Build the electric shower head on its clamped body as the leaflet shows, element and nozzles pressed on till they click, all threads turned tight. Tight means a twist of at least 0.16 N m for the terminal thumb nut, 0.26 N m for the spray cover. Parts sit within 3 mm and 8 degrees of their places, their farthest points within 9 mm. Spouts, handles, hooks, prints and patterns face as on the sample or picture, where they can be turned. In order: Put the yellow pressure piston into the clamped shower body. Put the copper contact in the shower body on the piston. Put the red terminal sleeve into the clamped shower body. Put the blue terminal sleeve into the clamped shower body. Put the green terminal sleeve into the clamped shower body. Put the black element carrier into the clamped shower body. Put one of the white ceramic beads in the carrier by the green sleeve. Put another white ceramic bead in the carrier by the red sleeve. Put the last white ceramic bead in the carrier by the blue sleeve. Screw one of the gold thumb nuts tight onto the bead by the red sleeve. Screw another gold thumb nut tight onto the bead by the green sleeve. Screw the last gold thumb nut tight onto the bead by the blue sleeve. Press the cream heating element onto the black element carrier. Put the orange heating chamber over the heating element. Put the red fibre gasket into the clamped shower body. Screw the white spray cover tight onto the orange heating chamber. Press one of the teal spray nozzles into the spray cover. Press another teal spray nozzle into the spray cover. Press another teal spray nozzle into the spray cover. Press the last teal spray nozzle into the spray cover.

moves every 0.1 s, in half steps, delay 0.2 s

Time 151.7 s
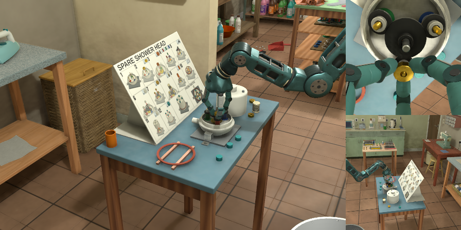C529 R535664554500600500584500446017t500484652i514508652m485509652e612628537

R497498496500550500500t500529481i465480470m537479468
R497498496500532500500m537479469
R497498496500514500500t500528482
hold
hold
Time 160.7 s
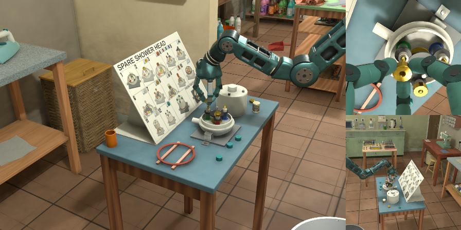C529 R528657568500600501588500452018t500482652i514508652m484509652e604622545

R500502500m513491493
R500508500m513491493
R502514501m513491493
R501518503m512491493
R499518502m512491493
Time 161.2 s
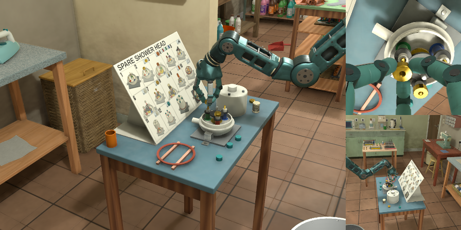C529 R528659568500600500587500451018t500482652i514508652m484509652e604622545

R500518500m512491493
R500514500m512491493
R500508500500506500500m512491493
R500502500500512500500m513491493
R500500500500516500500m513491493
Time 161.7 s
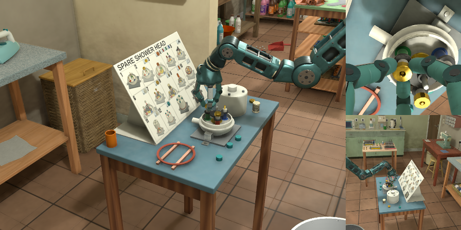C529 R528663568500600500587500450018t500483652i514508652m484509652e605623544

R500500500500514500500m513491493
R500500500500508500500m512491493
Rm513491493
Rm512491493
Rm512491493
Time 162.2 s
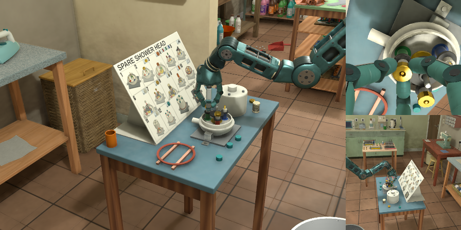C529 R528663568500600500582500442020t500482652i515509653m483510652e605623544

Rt500508497i490495495m509493495
Rt500503499i497498499m503497499
Rt500499500i501500500m499500500
Rt500499500
R499502502t500498500i501501500m499501500
Rt500498500i502501500m498501500
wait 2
Ri502501500
Rt500499500
R497500501i502501500
R483500506t500499500
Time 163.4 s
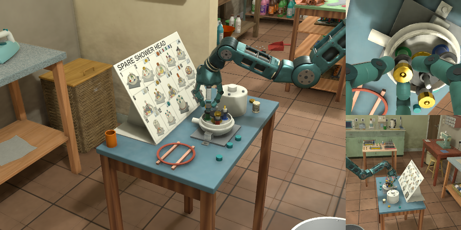C529 R528663568500600500582500442027t500479652i519511653m481511652e605623544

R471500507
R487500482
R512500454
R523500455i496498498
R520498481i494497498
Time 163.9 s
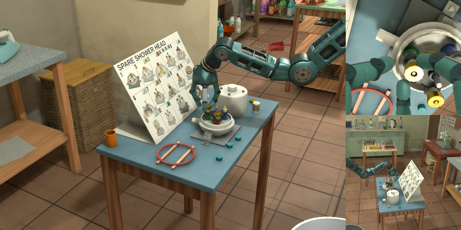C529 R526663565500600500582500442032t500478652i524514654m480511653e603622543

R526500519
R534502546
R529504546499502497500i501500500
R510502526t500506498
R474498510
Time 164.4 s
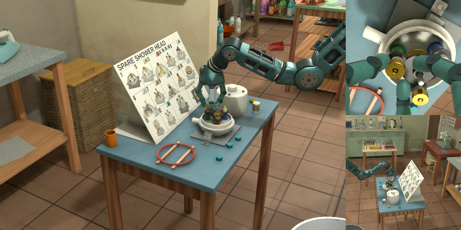C529 R531663569500600500582500442029t500475653i519511652m480511653e608625544

R443500503t500501500
R445498499t500499500
R473502494m505497498
R505502471m502499499
R525498447
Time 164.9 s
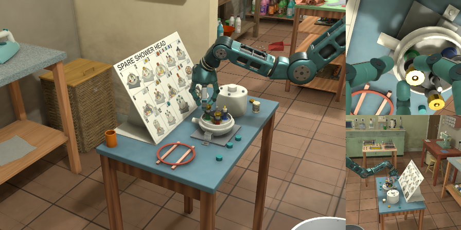C529 R523664570501600500581500442029t500477652i520512652m480512653e601619545

R527498451
R519498478i494497498
R523502520i497498499
R534504546i499499500
R531502547t500502500
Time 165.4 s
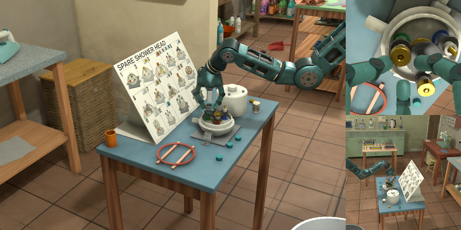C529 R528663563499600500582501442030t500475653i519511652m481511652e606624542

R510500526t500506499
R471498511
R442500504t500501499
R445498499t500499500
R473502494t500499500
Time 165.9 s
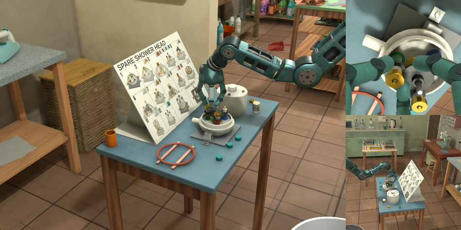C529 R527663570500600500582500442031t500478652i519511652m476514654e603621545

R506502469
R525496447
R527498451
R519498478i495497498
R524502518
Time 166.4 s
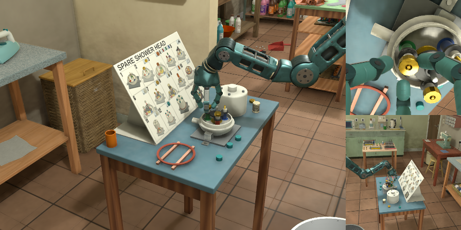C529 R527663563500600500581500442030t500477652i521512653m480511652e604623542

R534504546
R530504549
R512500527t500506498i501500500
R472496509
R442500504t500501500
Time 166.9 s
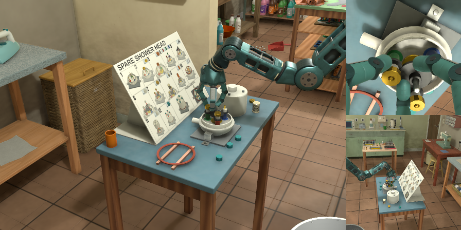C529 R532663570500600500581500442029t500477652i519511652m480511652e608625544

R444500501m502499500
R473502494m505497499
R506500469m502499499
R527496448
R527498451
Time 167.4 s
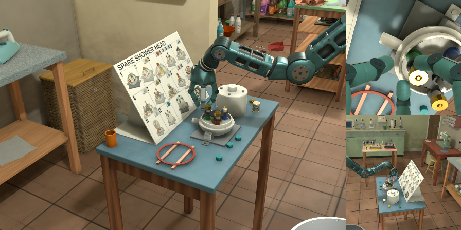C529 R523664569500600500581500442029t500478652i521512652m480511653e601619545

R519500478i495497499m499500500
R523502520
R534504546
R531504547t500502499
R512500527
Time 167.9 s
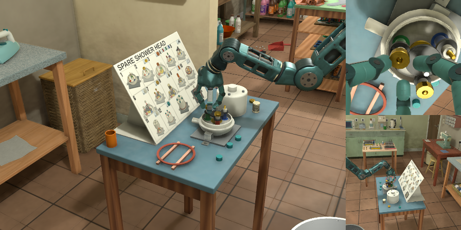C529 R530663566499600500582501442031t500473654i519511652m480511652e607625543

R473496512t500503499i501500500
R442500504t500501500
R445500499
R472502493t500499500m505497499
R506500469
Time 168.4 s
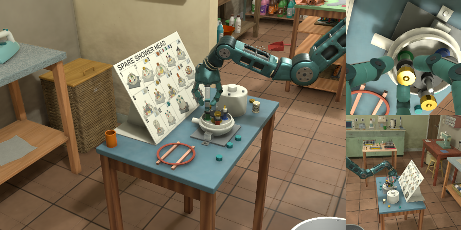C529 R524663570500600500581500442030t500478652i520511652m478513653e601620545

R527496448
R527498451
R519498478i494497498
R523502520i497499499
R530504544
